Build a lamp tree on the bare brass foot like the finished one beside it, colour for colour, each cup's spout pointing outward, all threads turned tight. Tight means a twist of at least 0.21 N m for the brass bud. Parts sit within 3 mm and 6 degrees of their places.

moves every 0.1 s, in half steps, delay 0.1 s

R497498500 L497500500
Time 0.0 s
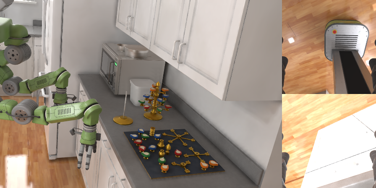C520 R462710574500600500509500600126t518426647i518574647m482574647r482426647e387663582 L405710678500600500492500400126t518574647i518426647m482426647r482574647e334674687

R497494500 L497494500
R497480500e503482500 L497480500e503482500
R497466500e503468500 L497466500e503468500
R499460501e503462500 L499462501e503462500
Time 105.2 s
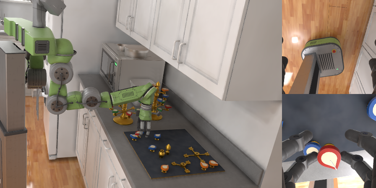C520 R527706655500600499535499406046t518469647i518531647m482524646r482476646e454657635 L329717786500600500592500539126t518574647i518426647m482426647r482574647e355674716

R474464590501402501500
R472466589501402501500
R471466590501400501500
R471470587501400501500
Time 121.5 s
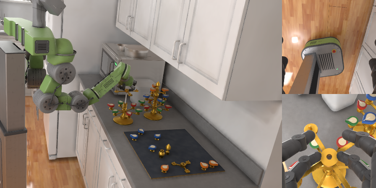C520 R499668723514564576599498483038t518473646i518527647m482519645r482481645e435667637 L329718786500600500592500539126t518574647i518426647m482426647r482574647e355674716

hold
hold
hold
R497516497
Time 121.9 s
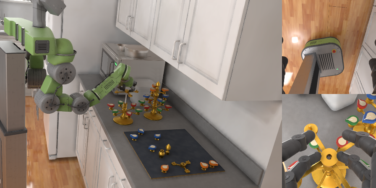C520 R499669723514564576599498483038t518473646i518527647m482519645r482481645e437670638 L329718786500600500592500539126t518574647i518426647m482426647r482574647e355674716

R497536497
R497552497
R500554497
R500554497
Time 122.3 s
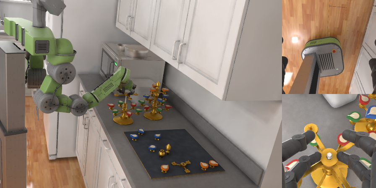C520 R499675723514564576599498483038t518473646i518527647m482519645r482481645e435672637 L329718786500600500592500539126t518574647i518426647m482426647r482574647e355674716

R500546497
R499538496
R499528496
R497514497
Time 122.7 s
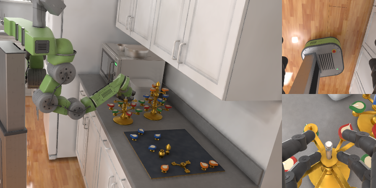C520 R499686723514564576599498483038t518473646i518527647m482519645r482481645e432677635 L329718786500600500592500539126t518574647i518426647m482426647r482574647e355674716

hold
hold
hold
R500498497m500511500r500489500
Rm500510499r500490499
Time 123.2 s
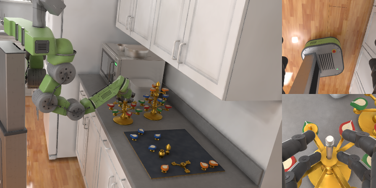C520 R499688723514564576599498483038t518473646i518527647m482520645r482480645e432677635 L329718786500600500592500539126t518574647i518426647m482426647r482574647e355674716

Rm500510499r500490499
Rm500507500r500493500e503518503
Rm500502501r500498501e504522504
R499500499m500499502r500501502
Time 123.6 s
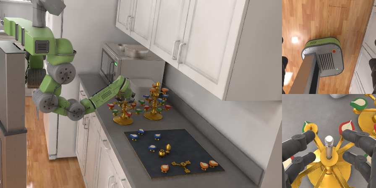C520 R499687723514564576599498483038t518473646i518527647m482530645r482470645e432679635 L329718786500600500592500539126t518574647i518426647m482426647r482574647e355674716

hold
Rr500502501
hold
hold
R499474496t500496500i500504500m500502500r500498500
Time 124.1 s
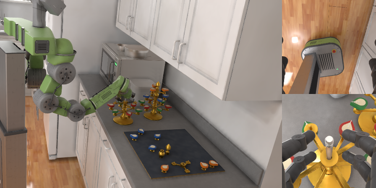C520 R499688723514564576599498483038t518473646i518527647m482528646r482472646e433679635 L329718786500600500592500539126t518574647i518426647m482426647r482574647e355674716

R500448494
R504428484501496499500t500497500e524478510
R512430469503490500500
R528450439503484500500m500501500
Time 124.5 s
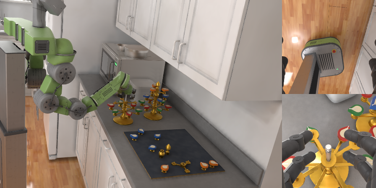C520 R500677722513563576599498485045t518469646i518530647m482530646r482470646e437675637 L329718786500600500592500539126t518574647i518426647m482426647r482574647e355674716

R542480414503480500500
R553504397506484500500
R559522392506494500500
R563530390504506501500
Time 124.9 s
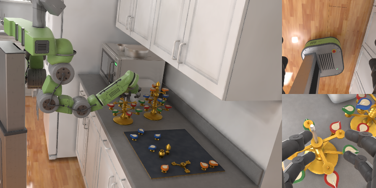C520 R509674704504561579600498496045t518469646i518531647m482530646r482470646e442672632 L329718786500600500592500539126t518574647i518426647m482426647r482574647e355674716

R562534395503516500500
R561536396503524500500
R561538396501528501500
R559536395500532500500
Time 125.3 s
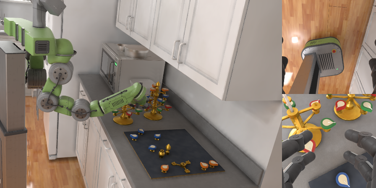C520 R522681682513558580599499484045t518469646i518531647m482530646r482470646e443674625 L329718786500600500592500539126t518574647i518426647m482426647r482574647e355674716

R559536395500532500500
R556536395501532499500
R555536393501532499500
R555536390500534500500
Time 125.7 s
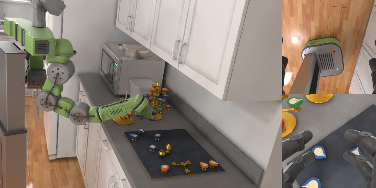C520 R533687663528558577594499466045t518469646i518531647m482530646r482470646e443676621 L329718786500600500592500539126t518574647i518426647m482426647r482574647e355674716

R553534392500534500500
R553534392501534499500
R552536393501532499500
R549536399500530497500
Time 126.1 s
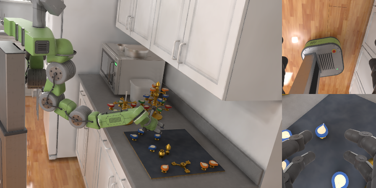C520 R546696637547556568582500443045t518469646i518531647m482531646r482470646e446679615 L329717786500600500592500539126t518574647i518426647m482426647r482574647e355674716

R543538410499528499500
R533540434500522500500
R520536458500516500500
R507522482499508499500
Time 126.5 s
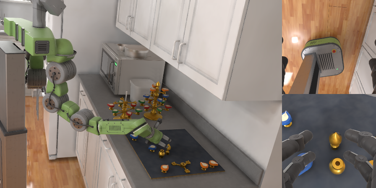C520 R554703621557556560573501431045t518469646i518531647m482531646r482470646e448680611 L329717786500600500592500539126t518574647i518426647m482426647r482574647e355674716

R500508494
hold
hold
hold
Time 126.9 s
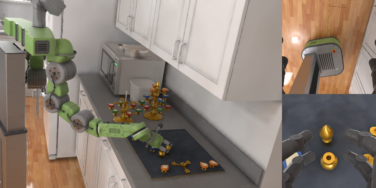C520 R556706619559556558570500429045t518469646i518531647m482531646r482470646e448681611 L329717786500600500592500539126t518574647i518426647m482426647r482574647e355674716

hold
R499498501
hold
R499498501
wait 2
R497516500
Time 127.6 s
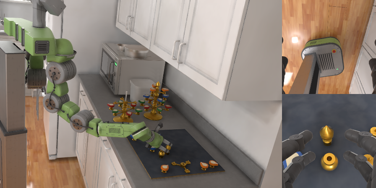C520 R556706619559556558570500429045t518469646i518531647m482531646r482470646e448681611 L329717786500600500592500539126t518574647i518426647m482426647r482574647e355674716

R497532500
R497542500
R500536500
R499524499
